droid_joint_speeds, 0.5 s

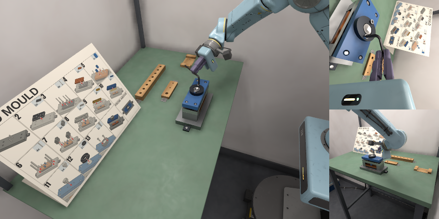R joints -3 40 -33 102 54 102 -72, 612 -11 152, 35 82 -45, 29 37 88, 4. Torso joints 516. Camera 440 576 570, 33 -62 -71, -91 -41 -6

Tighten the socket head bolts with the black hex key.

[-0.39, -0.17, -0.35, 0.57, 0.89, -0.53, 0.20, 1.00, 0.000]
